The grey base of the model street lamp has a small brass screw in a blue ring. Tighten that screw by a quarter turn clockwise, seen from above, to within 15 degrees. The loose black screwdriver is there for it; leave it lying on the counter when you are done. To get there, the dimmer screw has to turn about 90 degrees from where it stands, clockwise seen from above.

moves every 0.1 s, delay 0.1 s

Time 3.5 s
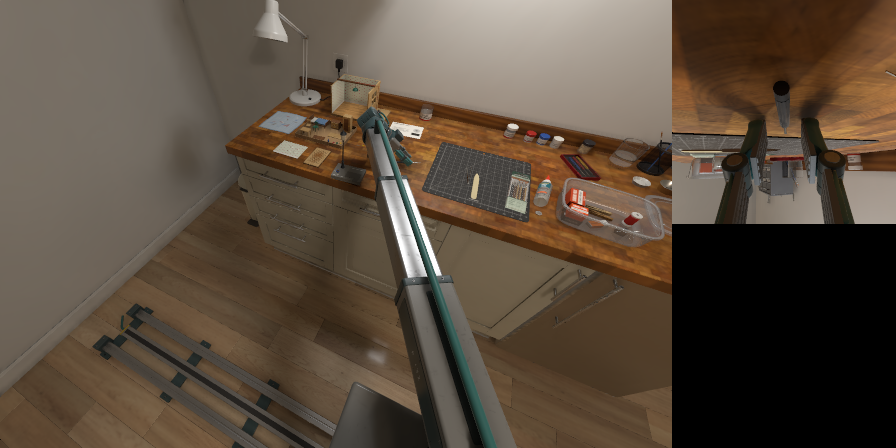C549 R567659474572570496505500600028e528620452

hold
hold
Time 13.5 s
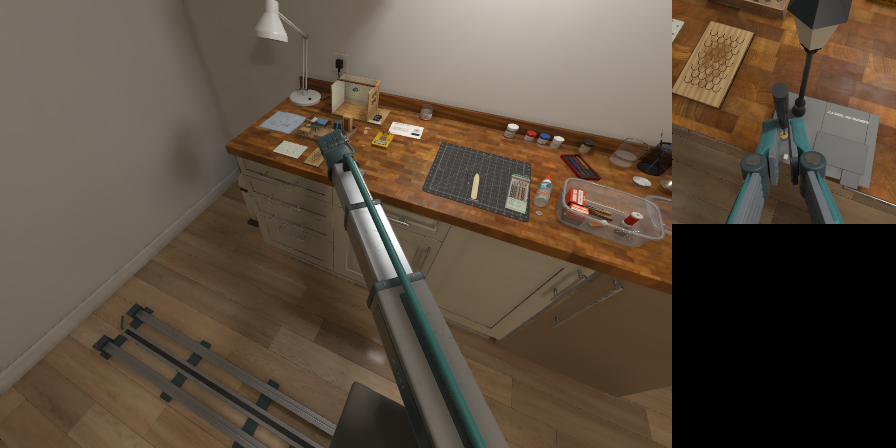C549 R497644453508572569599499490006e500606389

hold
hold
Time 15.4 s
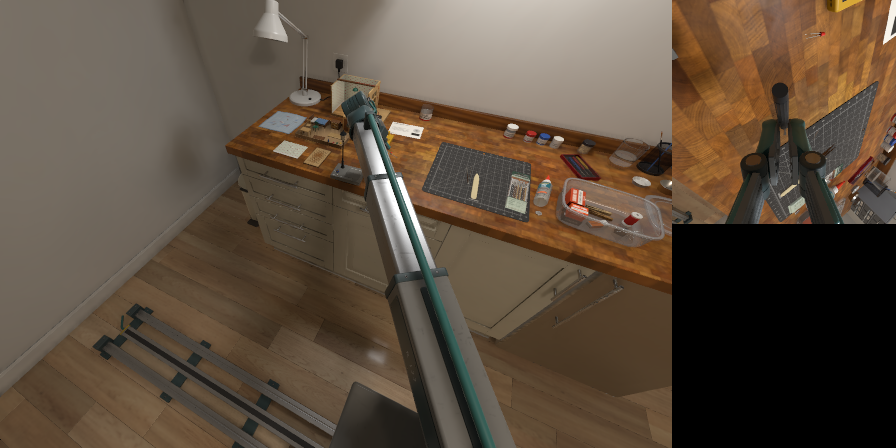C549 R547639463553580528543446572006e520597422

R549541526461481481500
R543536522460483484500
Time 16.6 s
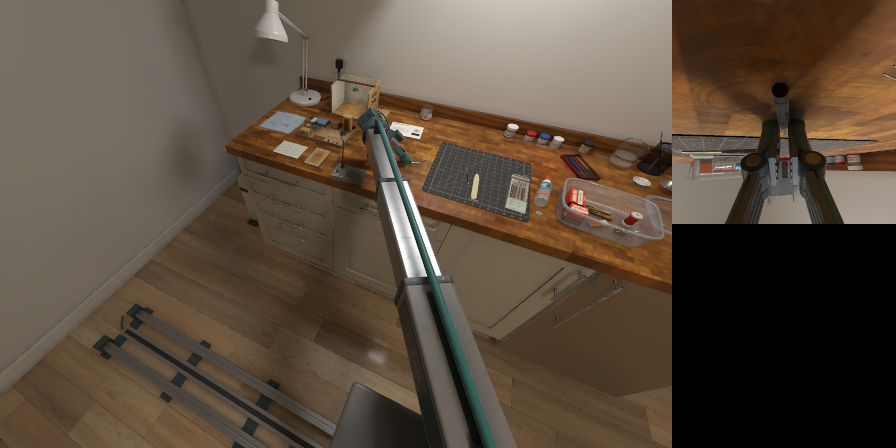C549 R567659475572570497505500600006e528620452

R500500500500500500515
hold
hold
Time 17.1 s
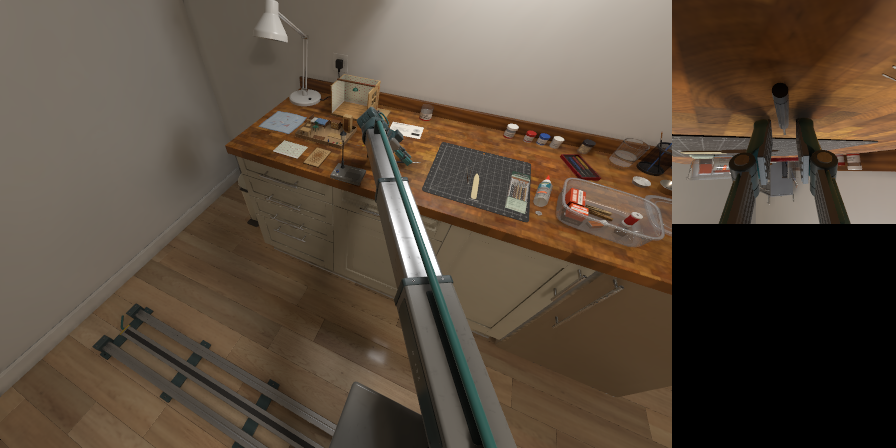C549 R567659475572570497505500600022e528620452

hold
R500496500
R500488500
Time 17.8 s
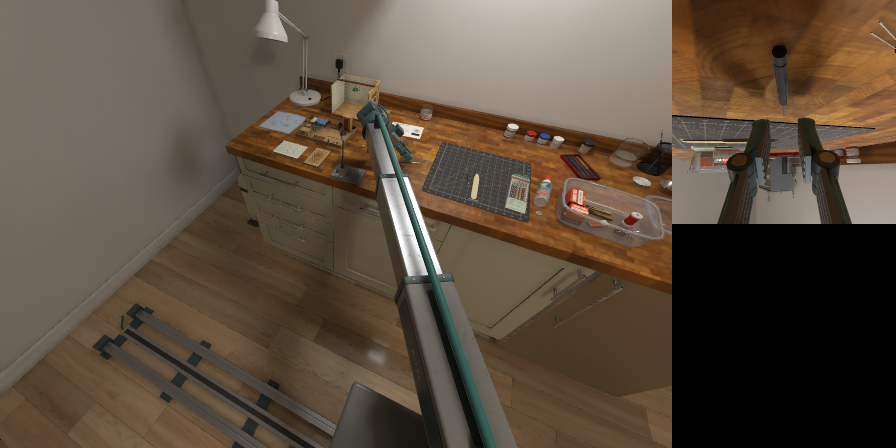C549 R566652475572570497505500600025e527615452

R474446501500500500540
R473449501
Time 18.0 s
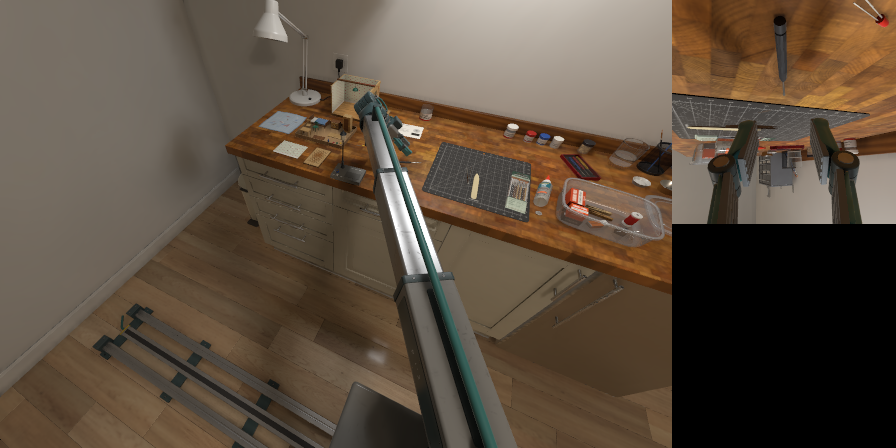C549 R562644475572570497505500600049e525608452

R478460501
R487476500
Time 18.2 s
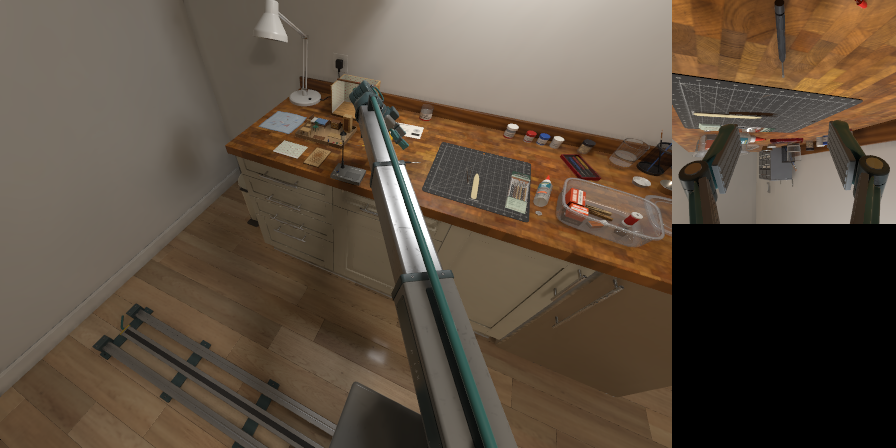C549 R557634475572570497505500600070e519597452

hold
hold
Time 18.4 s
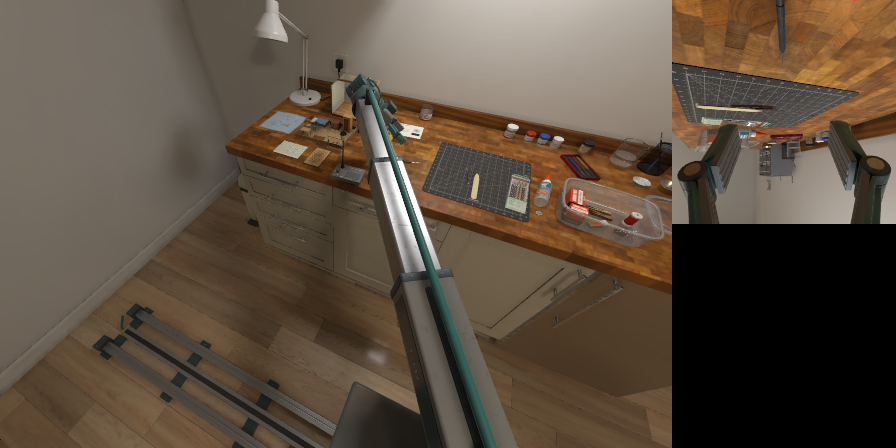C549 R556632475572570497505500600070e518596452

hold
hold
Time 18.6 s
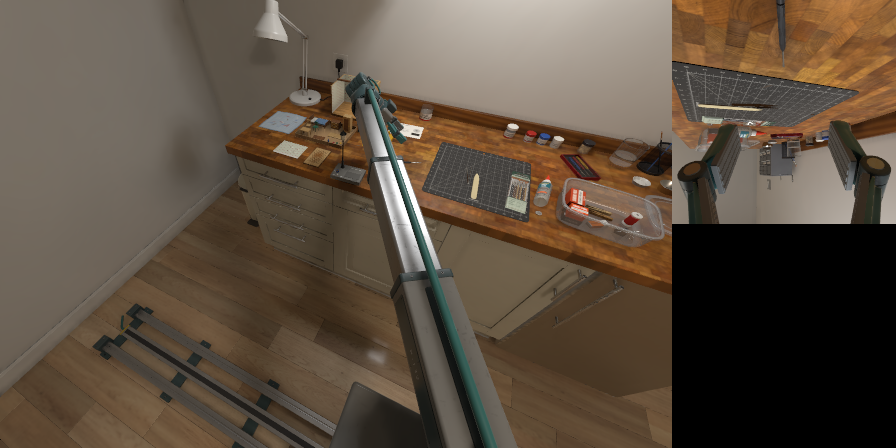C549 R556632475572570497505500600070e518595452

hold
hold
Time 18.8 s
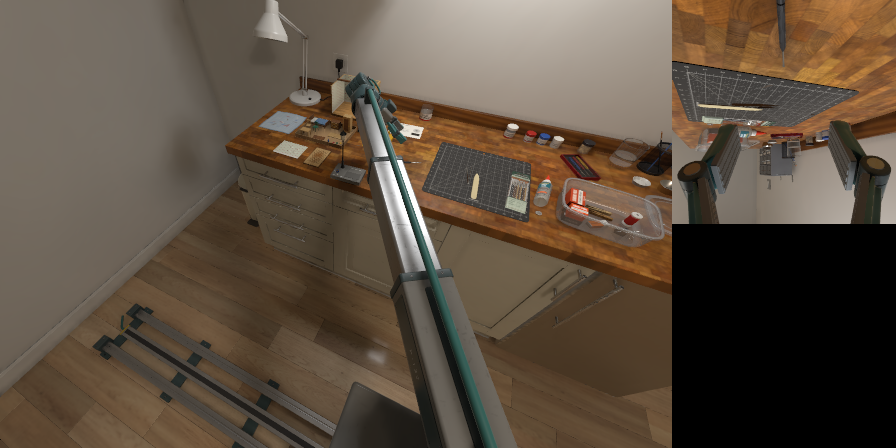C549 R556632475572570497505500600070e518595452

hold
hold
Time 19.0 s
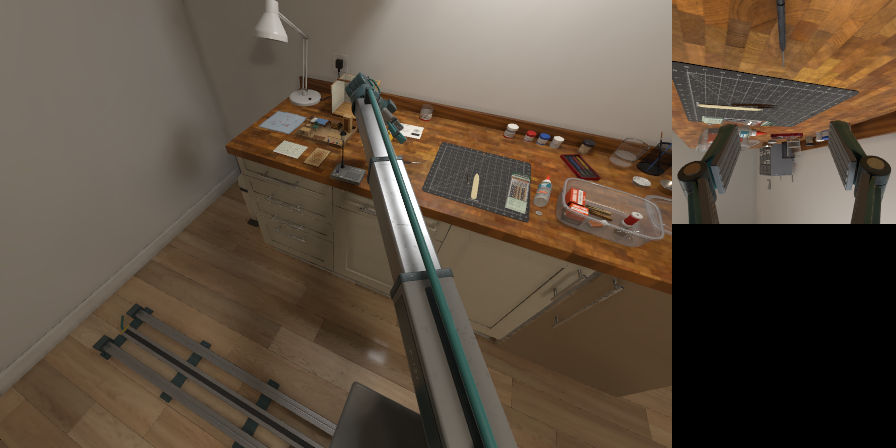C549 R556632475572570497505500600070e518595452

hold
hold
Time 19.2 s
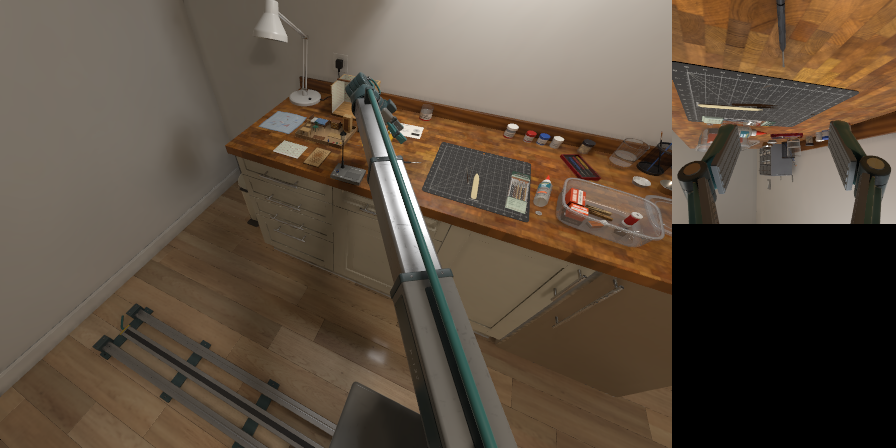C549 R556632475572570497505500600070e518595452

done
